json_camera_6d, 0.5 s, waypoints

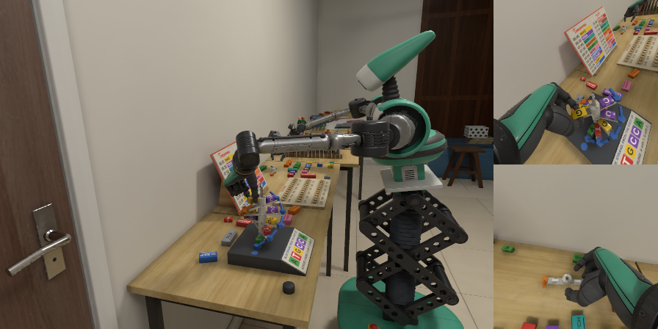R 177 -35 1838, -20 97 -14, -85 -10 52, 25, tips 15 19 124, 15 74 125, 7 43 74, -10 40 66, -21 39 60. L 14 97 927, 33 84 44, 60 18 -78, 6, tips 16 -32 124, 16 -60 125, 7 -46 63, -10 -43 56, -22 -42 51. Base. Camera 519, -4 -97 -25
{"right": {"position": [0.177, -0.035, 1.838], "rotation": [-0.491, -0.218, -0.843, -0.848, -0.099, 0.520], "gripper": 0.025, "thumb": [0.015, 0.019, 0.124], "index": [0.015, 0.074, 0.125], "middle": [0.007, 0.043, 0.074], "ring": [-0.010, 0.040, 0.066], "little": [-0.021, 0.039, 0.060]}, "left": {"position": [0.014, 0.097, 0.927], "rotation": [0.734, -0.515, 0.442, 0.596, 0.175, -0.784], "gripper": 0.006, "thumb": [0.016, -0.032, 0.124], "index": [0.016, -0.060, 0.125], "middle": [0.007, -0.046, 0.063], "ring": [-0.010, -0.043, 0.056], "little": [-0.022, -0.042, 0.051]}, "base": [0.000, 0.000, 0.000]}

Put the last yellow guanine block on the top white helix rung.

{"right": {"position": [0.177, -0.035, 1.838], "rotation": [-0.491, -0.218, -0.843, -0.848, -0.099, 0.520], "gripper": 0.025, "thumb": [0.015, 0.019, 0.124], "index": [0.015, 0.074, 0.125], "middle": [0.007, 0.043, 0.074], "ring": [-0.010, 0.041, 0.066], "little": [-0.021, 0.039, 0.060]}, "left": {"position": [0.014, 0.099, 0.938], "rotation": [0.726, -0.517, 0.453, 0.612, 0.185, -0.769], "gripper": 0.000, "thumb": [0.017, -0.043, 0.121], "index": [0.017, -0.050, 0.122], "middle": [0.006, -0.045, 0.063], "ring": [-0.010, -0.043, 0.056], "little": [-0.022, -0.042, 0.051]}, "base": [0.000, 0.000, 0.000]}
